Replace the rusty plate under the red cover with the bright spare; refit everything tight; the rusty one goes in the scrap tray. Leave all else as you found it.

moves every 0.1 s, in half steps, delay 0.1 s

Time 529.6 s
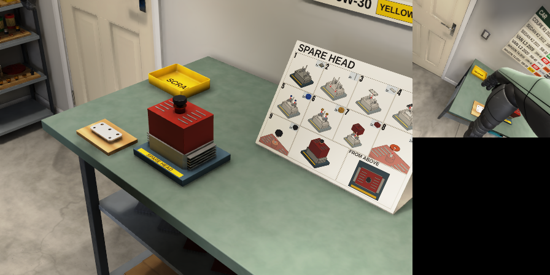C532 R369607577500600500581500558115t519487648i527625649m505626650r484626645e359606491

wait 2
Ri501500500m501500500r500488501
Ri502500500m502500500r500451492
Ri503500500m502500500r502429465
Rm502500500r503439437
Rr503470444
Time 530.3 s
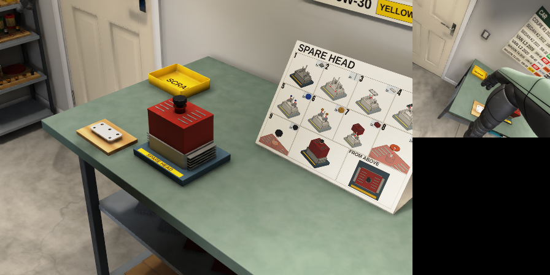C532 R369607577500600500582500558115t519487648i529625649m507626650r483578637e359606491

hold
Rr500500491
Ri500499500r500500497
R515502494t500504501i500494501m500496500
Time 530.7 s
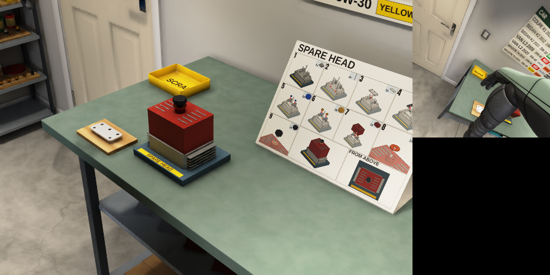C532 R369607577500600500582500558115t519487647i530625649m508626650r486548581e359606491

R540508485t500507501i500491501m500493500
R568514476t500510501i500489500m500490500
R587518469t500510500i500489500m500489500
R595520467t500511500i500489500m500489500
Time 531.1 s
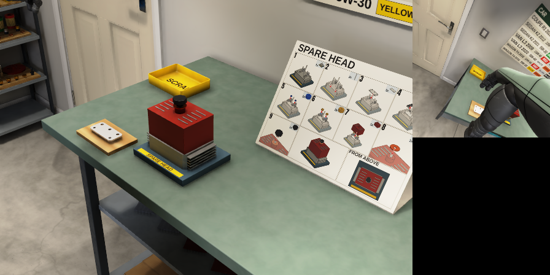C532 R380610573500600500582500558101t520496649i530613650m508617650r486548580e367612488

R595518467t500511500i501490500m500489500
R595518467t500511500i500489500m500489500
R595520467t500511500i500489500m500489500
R595520467500506500500t500511500i500489500m500489500
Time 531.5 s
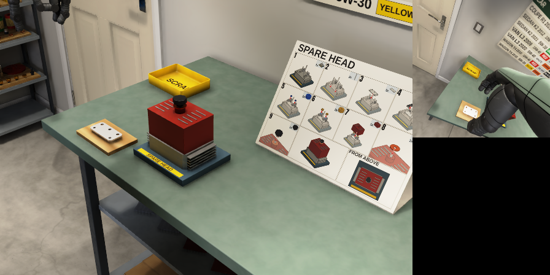C532 R401614565500600500581500558074t520509649i531600650m508603650r486548580e379618483

R593518467500516500500t500510500i500495500m500489500
R589518468499526498500t500509500i500495500m500495500
R587518469499534498500t500502500m500495500
R587520469500536500500t500502500
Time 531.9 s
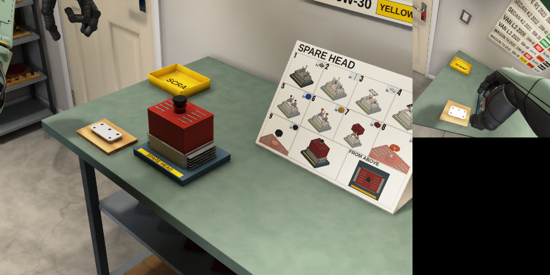C532 R422618558500600500589500546052t520521649i531591650m508592650r486548580e388621479

R589518468500536500500t500501500i500498500
R591518468499536498500t500511499i500494499m500494499r500501498
R591518468499538498500t500502500i501500500m501500500r500501500
R591518468499538498500i500501500m500501500r500500501
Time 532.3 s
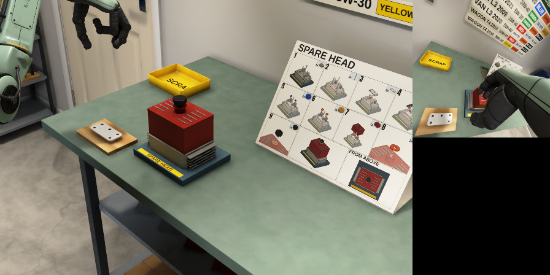C532 R441623551499600500598501519042t520526648i530587650m508588649r486549579e396620477

R589518468499536498500
R589520468499536498500m500501500
R589522468500536500500t500499500i500501500
R589526468500536500500
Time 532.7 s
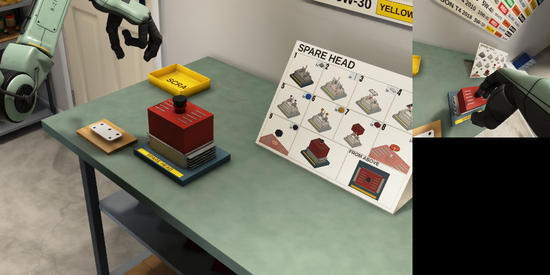C532 R461627544499600500600501490047t520523649i531589650m508590650r486548580e405618477

R586528471499534498500
R576528474499532498500
R562530477499528498500
R545530484499522498500
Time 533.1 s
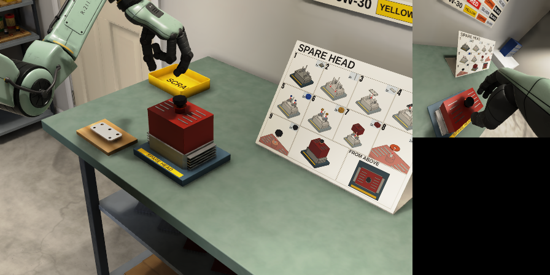C532 R480633537499600500594501465048t520523649i531590650m508590650r486548580e413614477

R526530489499516498500
R511520495499510498500
R504508499
R500500500502500499500
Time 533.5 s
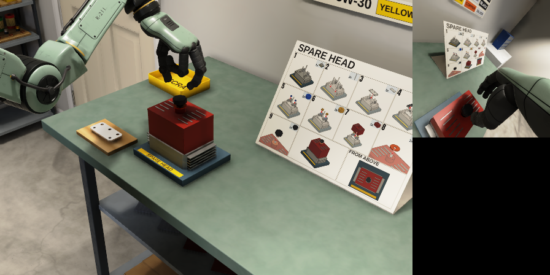C532 R485639535500600499589500455048t520523649i531590650m508590650r486548580e415613477

hold
R500500500
R498502507
R491504515
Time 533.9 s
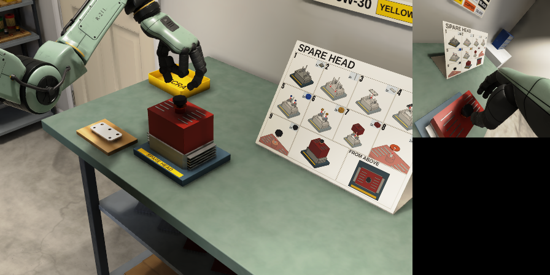C532 R485639536500600500589500455048t520523649i531590650m508590650r486548580e415613477

R491518515
R496538507t500501500
R498548501t500504500i500496500m500496500
R499548498t500508500i500493500m500493500
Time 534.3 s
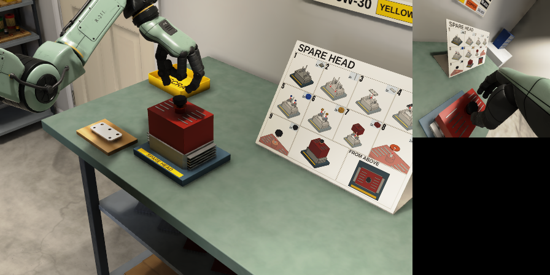C532 R484645538500600500589500455047t520523649i531590650m508590650r486548580e414614476

R499540498t500510500i500490500m500490500
R500526500t500503500i500496500m500497500
R500512500t500506499i500497499m500497499r500500498
R500504500t501515496i499493498m500493497r500500496
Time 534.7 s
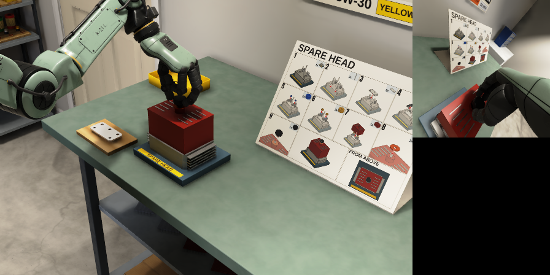C532 R484652538500600500589500455032t520531649i531581650m508582650r486548580e413616475

Rt502524493i499488497m499488496
Rt502523493r500500496
Rt502523493i499489497r500500497
Rm500489497r500500497
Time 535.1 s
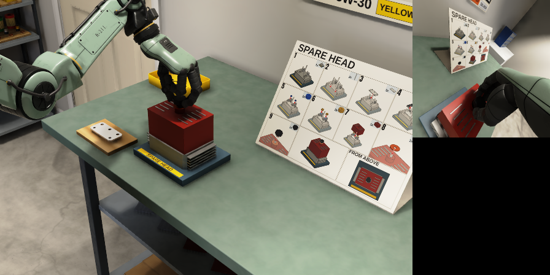C532 R484653538500600500589500455026t520534648i531579649m508580649r486548575e413616475

Rr500501497
R500500500500478500500r500501497
R500500500500446500500
R499500498500426500500r500501497
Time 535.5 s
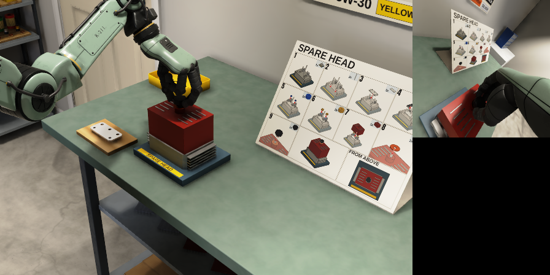C532 R484653538500600500594500467026t519534648i531579649m508580649r486549572e411620471

R500500500500422500500
R502500499500422500500
R502500499502422499500r500501498
R500500500502424501500
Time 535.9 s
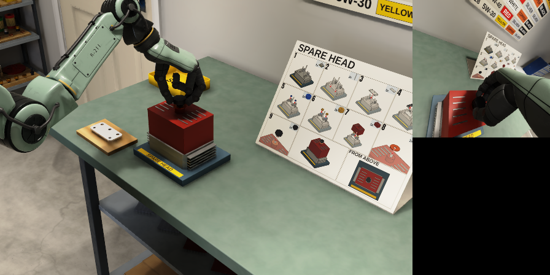C532 R483653538500600499597500526026t520534648i531579649m508579649r486550569e411629459

R502500499502426501500
R502500499502428499500
R500500500500428500500
R500500500501428502500
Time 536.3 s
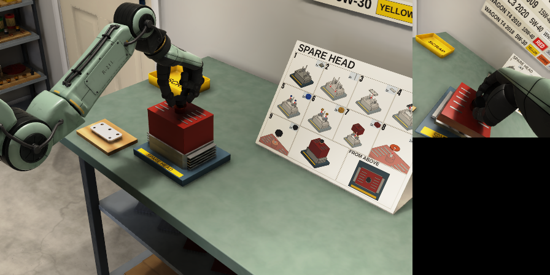C532 R484652537501600500567500574026t520534648i531579649m508579649r486551568e415630453

R502500501501428502500
R502500501501426502500
R501500502501424502500
R501500502501424502500
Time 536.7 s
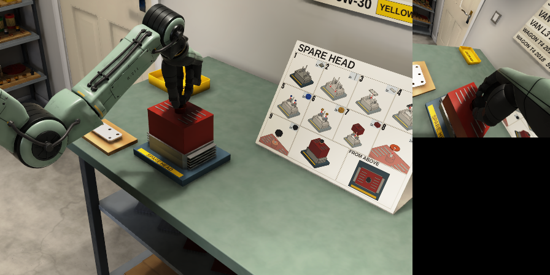C532 R484652537501600500517500599026t520534648i531579649m508579649r486551568e425624454

R501500502501424502500
R501500502501426502500
R501500502501432502500t501519495i498492498m500492497r500501500
R501500502498458501500t500507498i499497499m500497499r500501500
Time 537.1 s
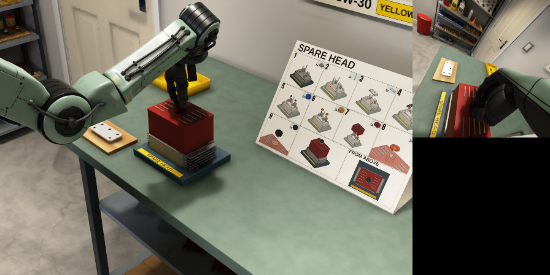C532 R484652537500600501460500592026t520533648i531579649m508579649r486551568e437612459

R500500500498484501500t499500500i501500500m500501500r500499500
R498500501t499499500i501500500r500499500
R498500501500502500500i500501500m500501500
R500502500500526500500t499500500m500501500
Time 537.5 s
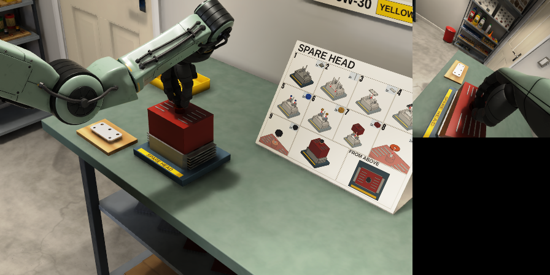C532 R484652538500600500449500586030t521531649i532580649m508580650r486551568e438609460

R500502500498552501500t499498500i500503500m500503500
R498500499498566501500t500496500i500504500m500504500
R498500499500572500500
R498502501500576500500m500503500r500499503
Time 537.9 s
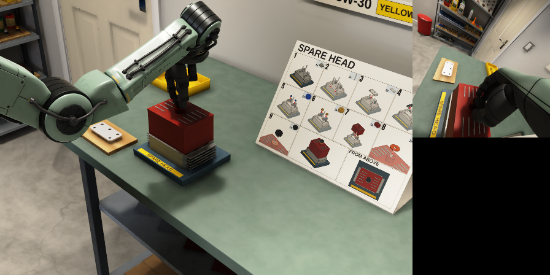C532 R484652537500600499486500599036t520528649i531584649m508583650r486551568e429621455

R498502501500578500500t499499500r500499506
R498500501499576498500r500497508
R498500501499574498500i500501500r500498508
R500500500499572498500r500499506
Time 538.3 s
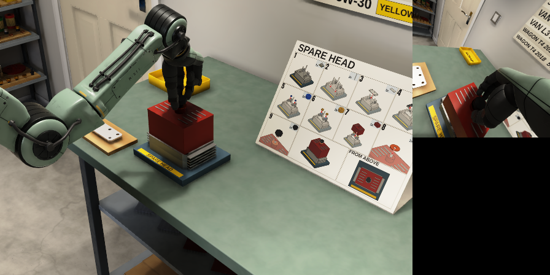C532 R484652537499600500544500590039t520527649i531585649m508586650r486548574e418629453

R500502500499572498500
R498502501498572499500
R499500502498572499500
R501500502498574499500r500500501
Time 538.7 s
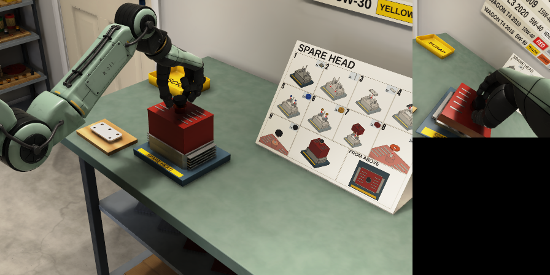C532 R483652537499600501585500553040t519527649i531586649m508586650r486548579e411630456

R501500502498576499500t500503500i500499500m500498500
R501500502498578499500t500505500i500496500m500495500
R501500502498578501500t500505500i500492500
R498500501498580501500t500504500i500496500m500495500
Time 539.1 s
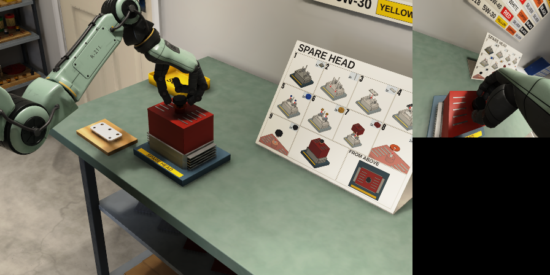C532 R484653538500600501600500497034t520530649i531583649m508583650r486548580e411624467

R500500500498574499500t500504500i500496500m500495500
R500498500496546499500t500503499i499500500m500498499
R498498501496512501500t501513497i499495499m500494498r500501497
R498500499498470501500t503522494i498491498m499490496r500500496
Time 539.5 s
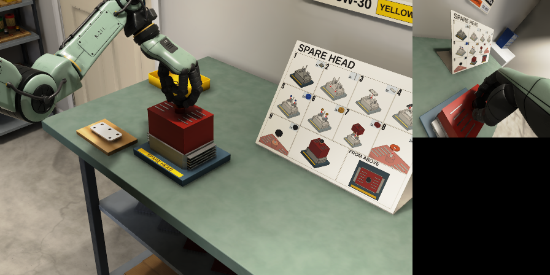C532 R484653538500600500590500456030t519532649i531580650m508581650r486548580e413616475

R499498498500438500500t503524493i498489497m499488495
R499498498500424500500t502524493i498488497m499487495r500500497
R501498498500420500500i499487496m500487495r500500497
R501498498500422500500t500523493r500500497
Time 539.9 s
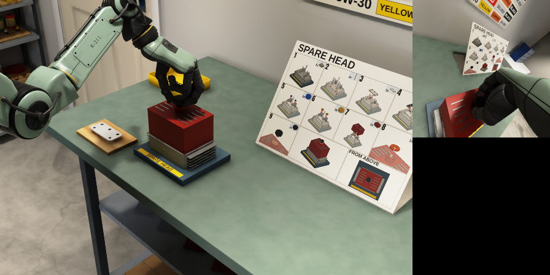C532 R483653538500600499600500500026t521534648i530579650m507580650r486548575e410626464

R501498498502422499500r500501497
R502498499502424501500i498488497r500501497
R502498499502426501500
R502498499502428499500r500501497
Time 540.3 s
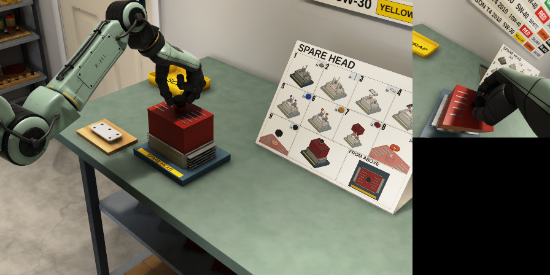C532 R483653538500600499583501556026t520534648i531578649m508580650r486549571e413630455

R502498499502428499500
R502498499500426500500
R502498499501426502500r500501498
R502498499501426502500
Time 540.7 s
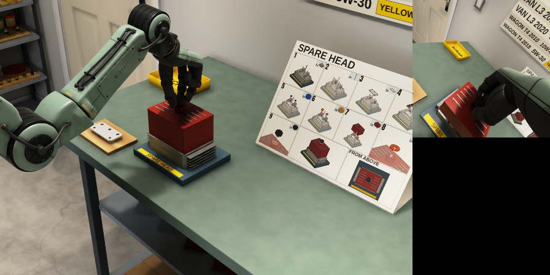C532 R483653537501600499541501591026t520534649i531578650m508580650r486550569e420628453

R502498501502422501500
R502498501502420501500
R502498501501424502500t499524492m500488496r500501500
R502498501501428502500
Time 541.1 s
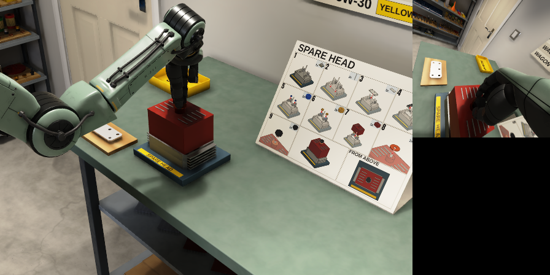C532 R484653537500600500483500598026t520534649i531578650m508579649r486551567e432618457

R502498501501438502500t499516496i499493498m500492498
R502498501500464500500t500504499i500498499m500498499r500499500
Rt501500500i500501500m500500499
Rt500499500m500501500
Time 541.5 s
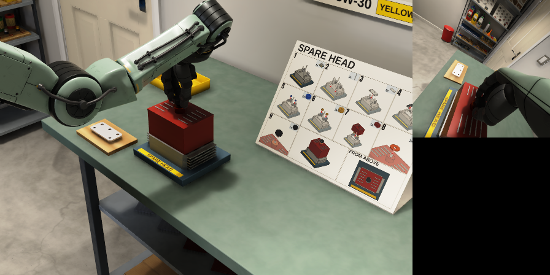C532 R484652537500600500449500586027t521533649i531579650m508580650r486552567e438610460

Ri500501500m500501500
Rt499500500i500501500m500501500
Rt499497500i500504500m500504500
Rt499494500i499506500m500505500r500499504
Rt498494499r500499506
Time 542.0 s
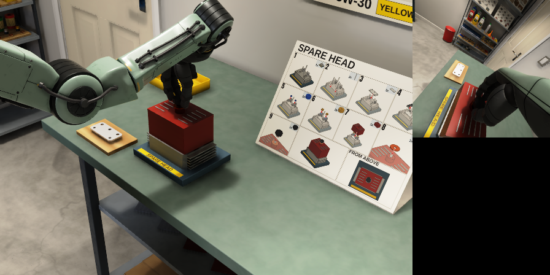C532 R484652537500600500449500586036t520529649i531583650m508584650r486551568e438609461

R498500501500508500500t499497500i500502500r500500508
R498500501500534500500t499500500r500499507
R500500500500558500500t500501500r500499506
R498500499500570500500
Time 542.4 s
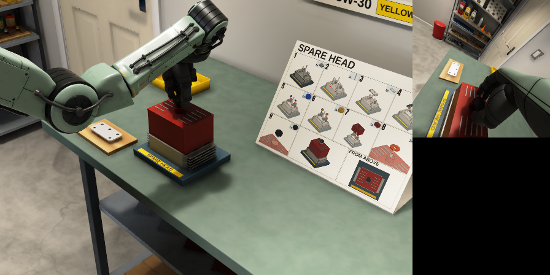C532 R484652538500600499471500596041t519526649i531586650m508586650r486549577e433616457

R498500499500574500500r500499502
R498502501502576499500
R498500501502576499500
R500500500499576498500
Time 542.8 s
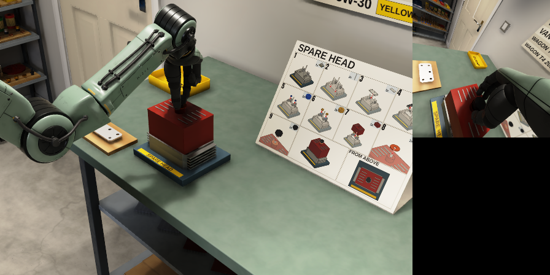C532 R484652537499600501529500596040t520526649i531585650m508586650r486548579e422627452

R501500502498574499500
R499500502498572499500
R498502501499572498500
R498502501499572498500
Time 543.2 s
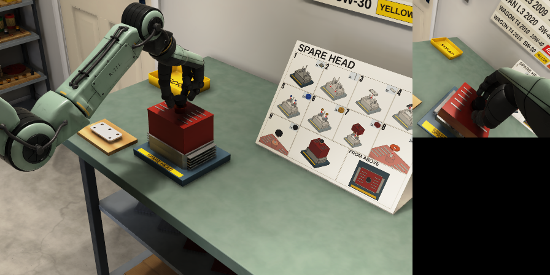C532 R484652538500600501576500565040t520526648i531585650m508586650r486548579e413630454

R500500500498572501500
R501500502498574501500
R501500502498576499500t500503500i500497500m500496500
R499500502496578499500t500504500i500495500m500495500
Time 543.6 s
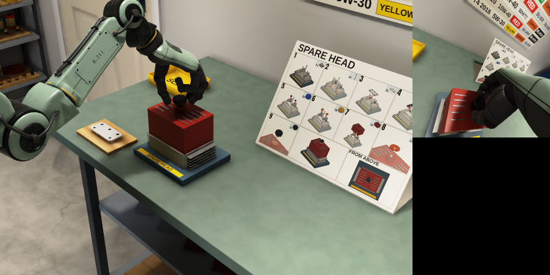C532 R484652538499600501599500514039t520527648i531585650m508586650r486548579e410627462

R499500502498578499500t500504500m500495500
R501500502498578499500t500504500i500495500m500495500
R500500500496564501500t500504500i500495500m500498500
R500498500496534501500m500500499
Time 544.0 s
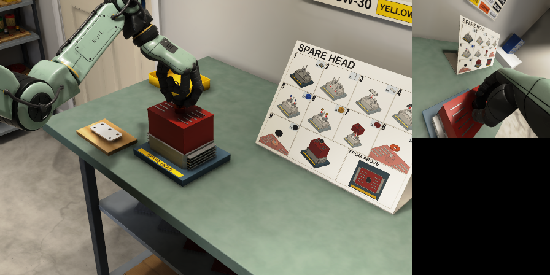C532 R484652538500600501591500458030t520531649i531579650m508581650r486548579e412617474

R498498501498494501500i499499500m500497499
R498500499500454500500t502512497i499495498m500492497r500501498
R498500499500430500500t502518495i498492497m500489497r500500496
R499500498500422500500t501520494i499490497m500489496
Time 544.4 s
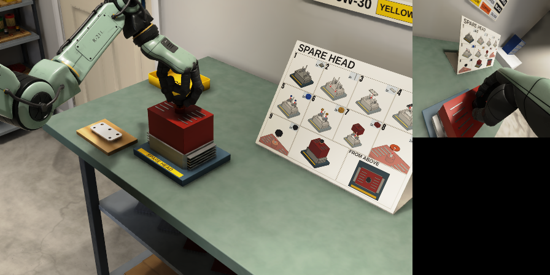C532 R484652538500600500599500484027t521533648i531579650m508580650r486549578e411622469

R499500498500422500500t501521494i498488497m499488496r500500497
R499498498500422500500t500522493r500500497
R500498500500422500500r500500497
R501500498502424501500t500522493r500501497
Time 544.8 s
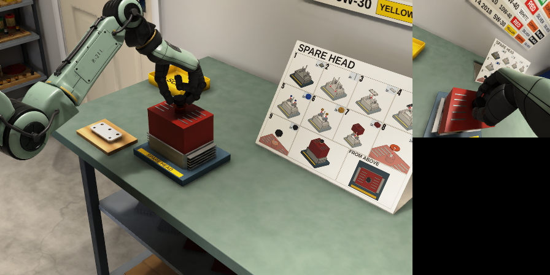C532 R483652538500600499591500542026t521533648i530578650m507579650r486549573e411629458

R501500498502428501500r500501497
R502498499500428500500
R502498499501428502500r500501497
R502500499501426502500
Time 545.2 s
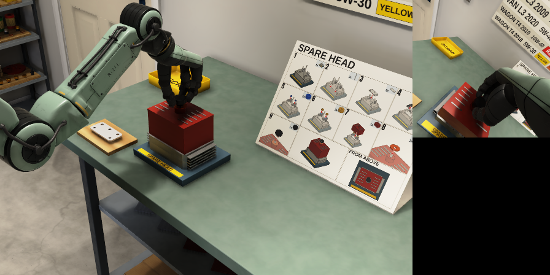C532 R483652538500600499555500584026t521533648i530578650m507579650r486550570e417629453

R502500499501424502500
R504498499501424502500t500523493r500501498
R504500499501424502500
R502500501501422502500
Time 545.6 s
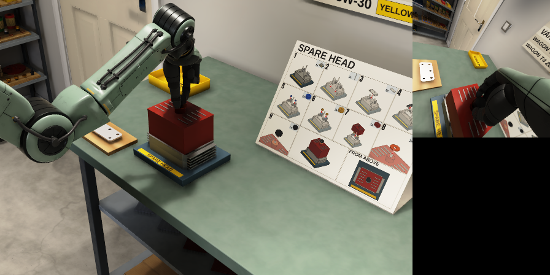C532 R483652537501600499499501600026t521533648i530578650m507579650r486551568e427623454

R502498501501424502500
R504498501501428502500t499522493m501490496
R502498501501448502500t499511497i500495498m500495498
Rt500499500i500499500m499500500
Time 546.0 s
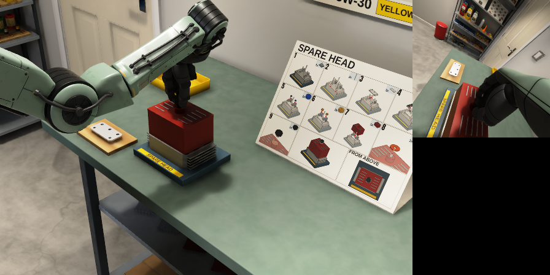C532 R484652537500600500451500587026t520533648i531578650m508579650r486551567e438610460

R502498501500512500500i500501500m499501500
R502500501500544500500i499501500
R500500500500564500500t499500500i499501500m500501500
R498500499500574500500t500499500i499501500m500502500
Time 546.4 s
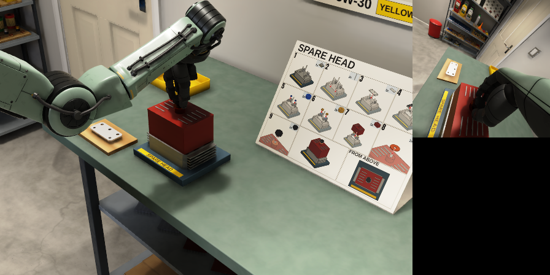C532 R484652538500600500476500597030t520530649i530580650m507580650r486551567e432617457

R498500501500578500500t501495500i500506500m500505500r500499501
R500500500500576500500t500495500i500507500m501505500r500498506
R498502501499574498500t500497500i501505500r500498509
R498502501499574498500t499499500r500498509
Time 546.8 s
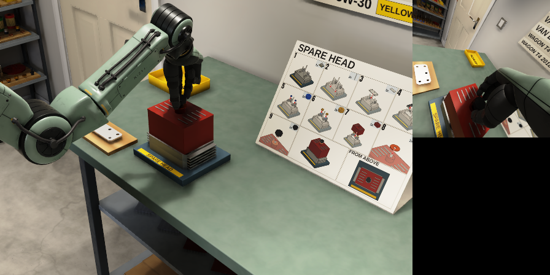C532 R484652537500600500534500594041t520526649i530586650m508585650r486549572e421628453

R498500501500574500500i500499500r500499506
R501500502500572500500i500499500r500500504
R501502502498570499500t500501500
R499502502498572499500
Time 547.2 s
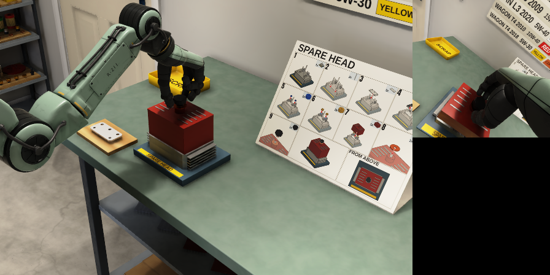C532 R484652538499600501579500561040t520526649i531586650m508586650r486548579e413630455

R499500502498574499500
R499500502498574499500t500502500i500498500m500498500
R499500502498576501500t500505500i500495500m500495500
R500502500496578501500i500495500
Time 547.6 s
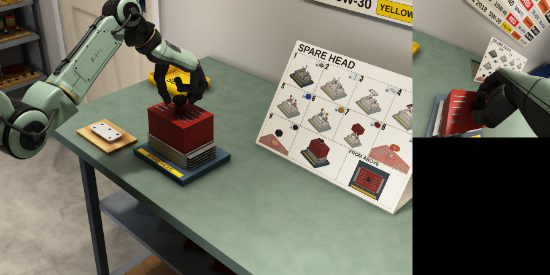C532 R484652538500600502600500508036t520528649i531584650m508584650r486549579e410626463

R500500500496580501500t499504500i500495500m500495500
R501500502496576501500t499504500i500495500m500495500
R499498502496552501500t500506499i499497499m500497499
Rt502516496i499494498m500493497r500500497
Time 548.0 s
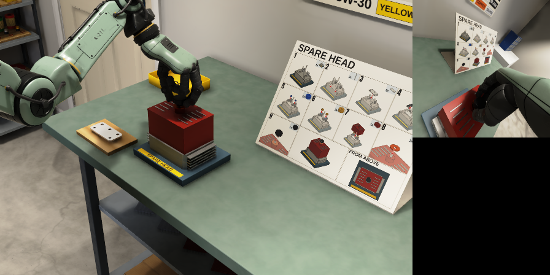C532 R484652538500600501590500457029t518531649i531579650m508581651r486549579e413616475

R498500499498478501500t503521494i499492497m500490495
R498498499500442500500t503516496i499493498m500492497r500500496
R499498498500426500500t502516496i499491498m500490497r500500497
R499498498500422500500t502518495i499490498m499489496r500500497
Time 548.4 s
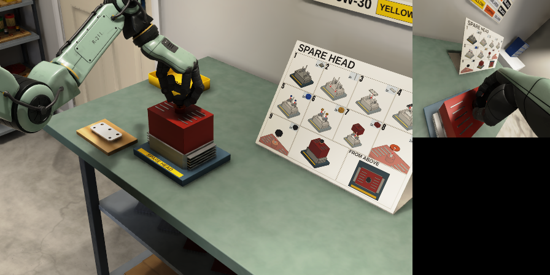C532 R484652538500600500599500490027t521533648i531579650m508580650r486549575e411623468

R499498498502420499500t501523493i498488497m499487495r500500497
R499498498502422499500t501524492r500501497
R499498498500424500500r500501497
R501498498500426500500i499488496r500501497
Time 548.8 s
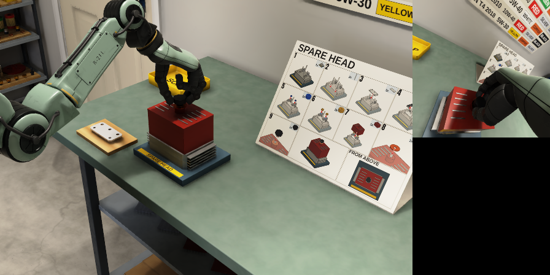C532 R483652538500600499588500548026t521534648i530578650m507580650r486550572e411630457

R502498499502428501500t501523493r500501497
R502498499502428501500
R502498499501428502500r500501498
R502498499501426502500
